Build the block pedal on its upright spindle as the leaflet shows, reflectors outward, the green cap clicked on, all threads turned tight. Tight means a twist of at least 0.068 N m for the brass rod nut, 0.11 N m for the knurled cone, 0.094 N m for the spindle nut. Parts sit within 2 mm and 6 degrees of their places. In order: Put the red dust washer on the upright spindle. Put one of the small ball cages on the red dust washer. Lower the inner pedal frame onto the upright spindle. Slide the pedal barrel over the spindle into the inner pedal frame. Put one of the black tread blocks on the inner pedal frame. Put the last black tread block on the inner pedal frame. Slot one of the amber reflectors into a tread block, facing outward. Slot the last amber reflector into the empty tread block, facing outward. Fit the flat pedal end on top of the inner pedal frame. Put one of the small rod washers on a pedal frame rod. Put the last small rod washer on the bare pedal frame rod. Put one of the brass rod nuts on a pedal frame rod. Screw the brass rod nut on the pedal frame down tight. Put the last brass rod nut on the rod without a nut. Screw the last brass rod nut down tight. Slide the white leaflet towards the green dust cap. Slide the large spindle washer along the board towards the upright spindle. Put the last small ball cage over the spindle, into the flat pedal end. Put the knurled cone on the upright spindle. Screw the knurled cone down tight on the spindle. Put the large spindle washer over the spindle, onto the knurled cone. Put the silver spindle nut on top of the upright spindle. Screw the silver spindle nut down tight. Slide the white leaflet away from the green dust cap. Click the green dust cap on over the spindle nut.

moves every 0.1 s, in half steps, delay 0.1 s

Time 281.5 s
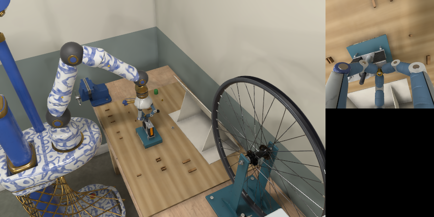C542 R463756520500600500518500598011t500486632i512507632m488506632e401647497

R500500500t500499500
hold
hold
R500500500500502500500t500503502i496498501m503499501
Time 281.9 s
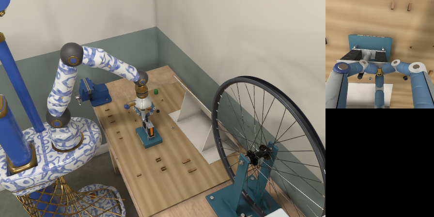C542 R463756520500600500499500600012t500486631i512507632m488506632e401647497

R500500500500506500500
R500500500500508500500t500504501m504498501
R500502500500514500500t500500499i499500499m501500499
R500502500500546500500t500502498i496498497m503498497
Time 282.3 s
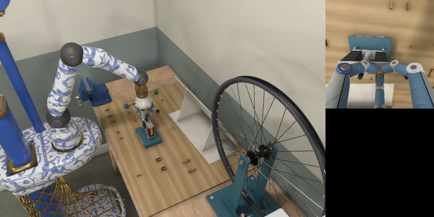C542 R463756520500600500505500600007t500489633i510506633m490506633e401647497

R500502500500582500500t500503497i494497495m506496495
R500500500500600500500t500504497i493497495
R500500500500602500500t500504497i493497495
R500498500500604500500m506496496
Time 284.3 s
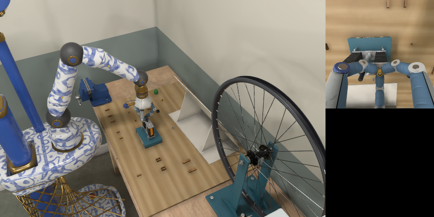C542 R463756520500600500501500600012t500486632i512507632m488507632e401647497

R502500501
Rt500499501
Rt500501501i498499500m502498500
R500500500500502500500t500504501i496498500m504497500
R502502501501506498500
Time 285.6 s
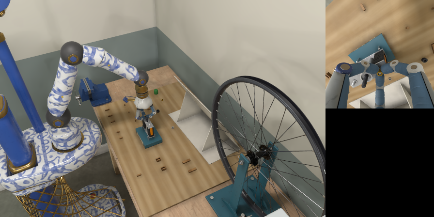C542 R463756520500600500565500576006t500489632i510505632m491506632e400647499

R500500500500562500500
hold
Ri494498497m505496497
Rt500503498i495498497m503497497
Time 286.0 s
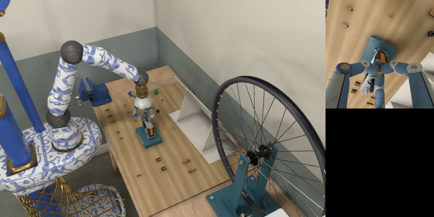C542 R463756520500600500592500539006t500489632i510505632m491506632e400647501

Rt500502499i497499498m503497498
R500500500500498500500t500501499i499500499m501499499
R500500500500488500500t500499500i501500500m499500500
R500500500500452500500t500498500i501501500m499501500
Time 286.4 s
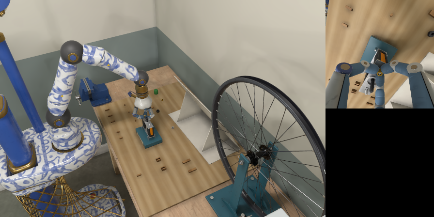C542 R463756520500600500592500539007t500489632i510505632m491506632e400647501

R500500500500416500500t500498500i502501500m498501500
R500500500500398500500t500498500i502501500
R500500500502396501500m498501500
R500500500502394501500t500499500m499501500
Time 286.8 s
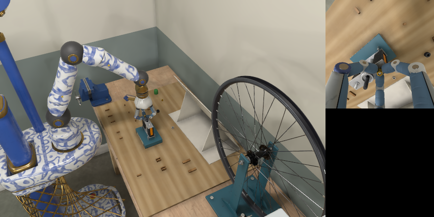C542 R463756520500600500561500579011t500486632i512506632m489507632e400647499

R500500500500400500500t500499500
R500500500500438500500
R500498500500476500500
hold
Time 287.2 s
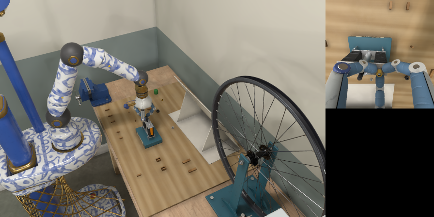C542 R463756520500600500499500600013t500486632i513507632m488508632e401647497

Rt500499501
R500502500500502500500t500502501i498499500m502498500
R501502498500504500500t500504501i496498500m504497500
R501502498500506500500t500504501
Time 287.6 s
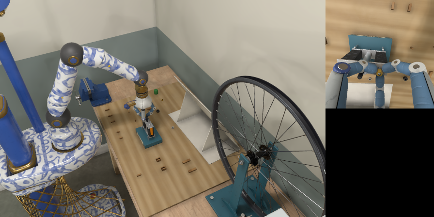C542 R463756520500600500499500600011t500487632i512506632m488507632e401647497

R500502500500508500500t500504501i496498500m499500500
R500502500500514500500t500500499i498500499m502499499
R500502500500546500500t500502498i496498497m505497497
R500502500500582500500t500503496i494496494m508495494
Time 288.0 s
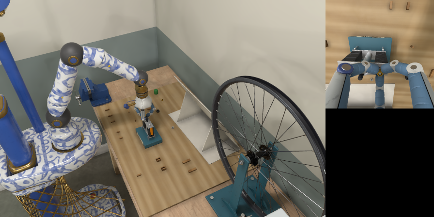C542 R463756520500600500505500600007t500490633i510506633m489507633e401647497

R500500500500600500500t500504497i493497495
R500500500500604500500
R500500500500604500500
R500500500500596500500
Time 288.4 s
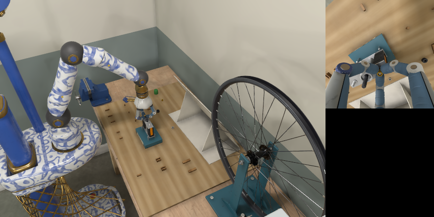C542 R463756520500600500572500569006t500489632i510505632m490506632e400647500

R500500500500560500500
R500500500500524500500
Rt500503498i494498497m505496497
Rt500504498i493498496m505495496
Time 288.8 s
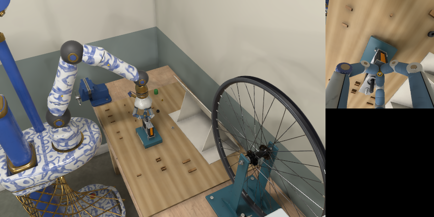C542 R463756520500600500592500538006t500489632i510505632m491506632e400647501

R501500498500498500500t500503498i495498497m504496497
R501500498500496500500t500501499i498499499m502499499
R500500500500488500500t500499500i501500500m499500500
R500500500500454500500t500498500i501501500m499501500
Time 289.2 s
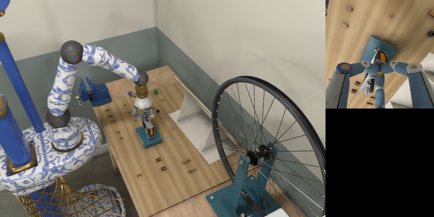C542 R463756520500600500591500540007t500489632i510505632m490506632e400647501

R500500500500416500500t500498500i502501500m498501500
R500500500502398501500t500498500i502501500m498502500
R500500500502394501500t500498500i502501500
R500500500500394500500
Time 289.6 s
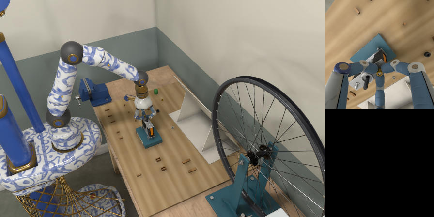C542 R463756520500600500561500579011t500486632i512506632m489507632e400647499

R500500500500402500500
R500500500500436500500
hold
hold
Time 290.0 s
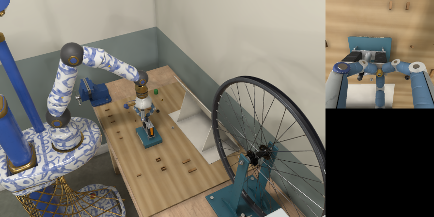C542 R463756520500600500500500600013t500486631i513506632m488508632e401647497

hold
R503502499500504500500t500504501i495499500m504497500
R503502499500506500500
R502502501500508500500i495498500m504497500
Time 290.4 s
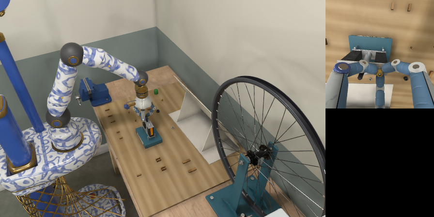C542 R463756520500600500500500600008t500489632i511506633m489507633e401647497

R500502500500514500500t500499501i499500500m500499500
R500502500500548500500t500501499i497498497m503497497
R500502500500584500500t500503497i494497495m505496495
R500500500500602500500t500505497i493497495m507495495
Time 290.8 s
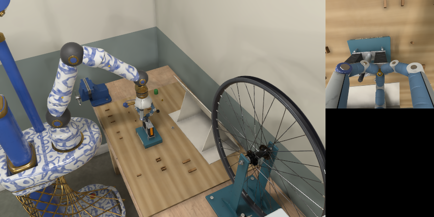C542 R463756520500600500524500597007t500489632i510505632m490507632e401647497

R501500498500604500500m506496496
R500500500500604500500
R500500500500596500500t500504497
R500500500500562500500
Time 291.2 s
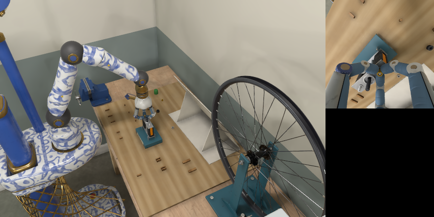C542 R463756520500600500584500555006t500489632i510505632m491507632e400647500

hold
Ri495498497m504496497
Ri494497496m505495496
Rt500503498i495498497m504496497
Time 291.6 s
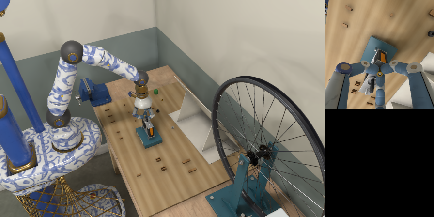C542 R463756520500600500592500539006t500489632i510505632m491507632e400647501

R501500498500498500500t500501499i498499499m501499499
R500500500500488500500t500499500i501500500m499500500
R500500500500452500500t500498500i501501500m499501500
R500500500500416500500t500498500i502501500m498501500
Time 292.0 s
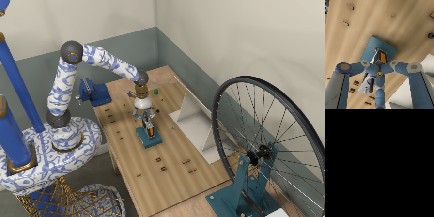C542 R463756520500600500589500546008t500488632i511505632m490507632e400647501

R500500500502398501500t500498500i502501500m498502500
R500500500502396501500t500498500i502501500
R500500500500394500500
R500500500500402500500
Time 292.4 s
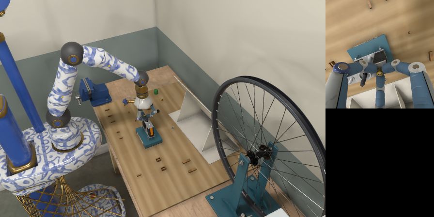C542 R463756520500600500527500596013t500485632i513506632m488509632e401647498

R500500500500436500500
hold
hold
Rt500500501
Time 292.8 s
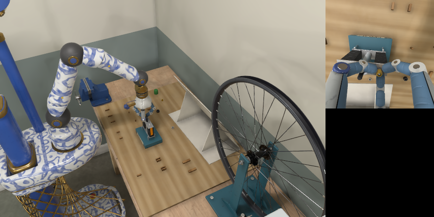C542 R463756520500600500499500600013t500486631i513507632m488509632e401647497

Rt500502501i498499500m501497500
R503502499500504500500t500504501i496498500m503496500
R503502499500506500500
R502502501500508500500t500503501i496498500m499500500
R502502501502514501500t500499500i499500499m501499499
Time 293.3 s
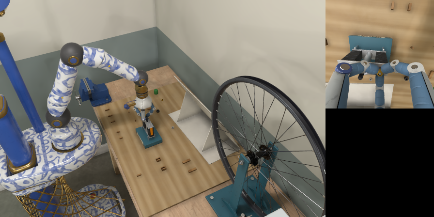C542 R463756520500600499501501600007t500489632i510505633m489506633e401647497

R502502501502548501500t500501499i496499497m504497497
R500502500500584500500t500503497i494497495m507496495
R500500500498600499500t500504497i493497495m507496495
R500500500498604499500m506496496
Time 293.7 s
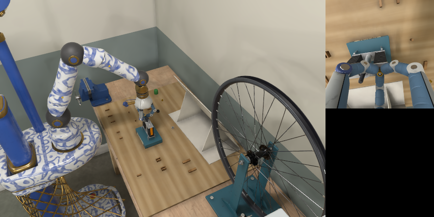C542 R463756520500600500541500591007t500489632i510505632m490506632e400647499

R500500500500604500500
R500500500500596500500
R500498500500560500500
R500500500500524500500
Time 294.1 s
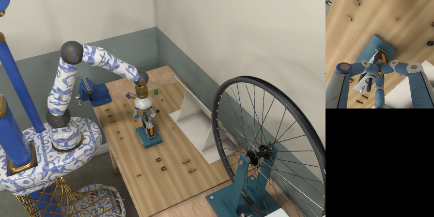C542 R463756520500600500590500543006t500489631i510505632m490506632e400647501

R501500498i495498497m505496497
Rt500503498m503496497
Ri496499498m503497498
R501500498500496500500t500501499i498500499m501499499
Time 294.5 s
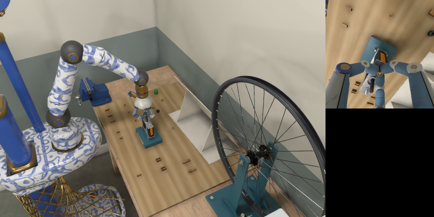C542 R464756520500600500592500538006t500489632i510504632m491506632e400647501

R501500498500488500500t500499500i500501500m499500500
R500500500500454500500t500498500i501501500m499501500
R500500500500416500500t500498500i502501500m498501500
R500500500502398501500t500498500m498501500
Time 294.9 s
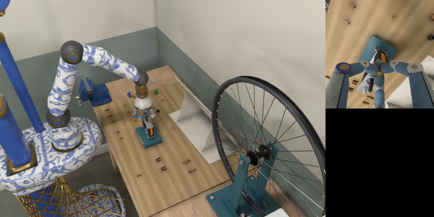C542 R464756520500600500581500559009t500487632i511505632m489507632e400647500

R500500500502394501500
R500500500500394500500i501500500
R500500500500402500500
R500500500500438500500
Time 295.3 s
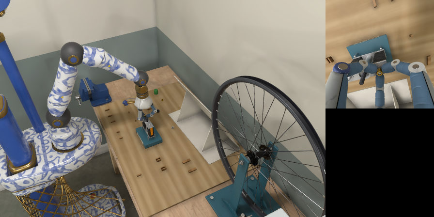C542 R464756520500600500526500596012t500486632i512506632m488508632e401647498

R501500498500476500500
hold
hold
R502502501500504500500t500501502i498500501m502499501
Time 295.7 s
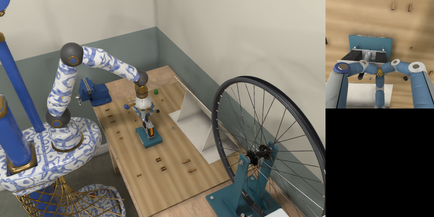C542 R463756520500600500499500600012t500487631i513506632m488508632e401647497

R502502501500506500500t500503502i496499501m504497501
R502502501502508501500i495499500m504497500
R502502501502514501500t500504501i495498500m500499500
R500502500500548500500t500500499i498499498m502498498
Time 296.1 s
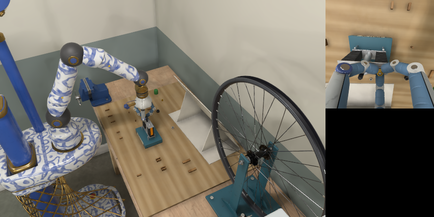C542 R463756520500600500502500600007t500489632i510506633m490506633e401647497

R500502500500584500500t500502498i495498496m505497496
R502502501500602500500t500503496i493496494m508495494
R501502498500604500500t500504497
R500500500500604500500
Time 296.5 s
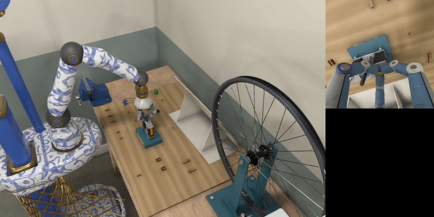C542 R464756520500600500550500587006t500489632i510505632m490506632e400647499

R500500500500596500500i493497495
R500500500500562500500
hold
R501500498500504500500
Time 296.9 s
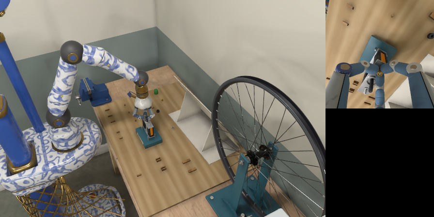C542 R464756520500600500592500539006t500489632i510505632m491506632e400647501

hold
Ri494498497m504496497
R500500500500496500500t500501499i498499499m502499499
R500500500500488500500t500499500i501500500m499500500
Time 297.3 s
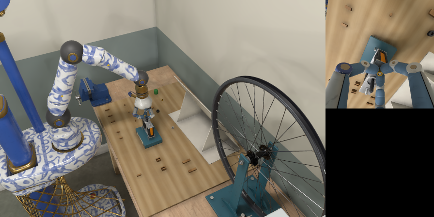C542 R464756520500600500592500539006t500489632i510505632m491507632e400647501

R500500500500454500500t500498500i501501500m499501500
R500500500500416500500t500498500i502501500m498501500
R500502500500398500500t500498500i502501500m498502500
R500502500500394500500t500498500i502501500
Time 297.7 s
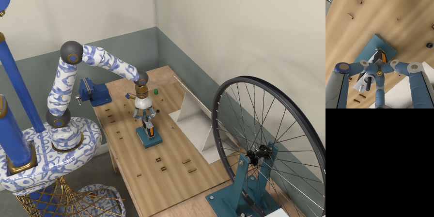C542 R464756520500600500568500573010t500487632i511506633m489507632e400647499

R500500500500394500500
R500500500499402502500m499501500
R501500498499436502500i501500500
Rt500501500
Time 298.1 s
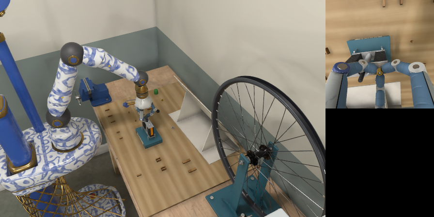C542 R463756520500600500510500600013t500485632i513506632m488508632e401647497

hold
Rt500500501
R502502501t500501502i497500500m501498500
R502502501501504498500t500503502i495499500m503497500
R502502501501506498500
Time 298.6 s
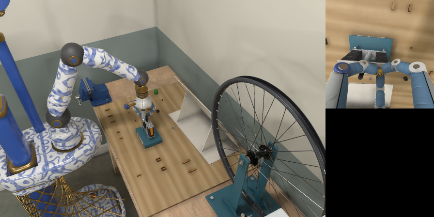C542 R463756520500600499499501600011t500488631i512507632m488508632e401647497

R502502501502508501500t500503501i496498500m504497500
R502502501502514501500t500499500i499499499m501499499
R502504501500548500500t500501498i496498496m504497496
R502504501500584500500t500503497i493496494m506496495
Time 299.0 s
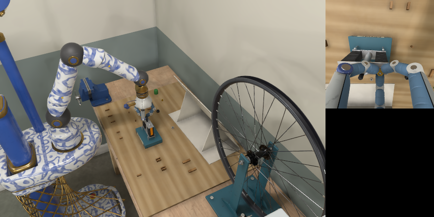C542 R464756520500600500508500600007t500489632i510506633m490507633e401647497

R500502500500602500500t500505497
R500500500500604500500
R500500500500604500500
R502500501500596500500
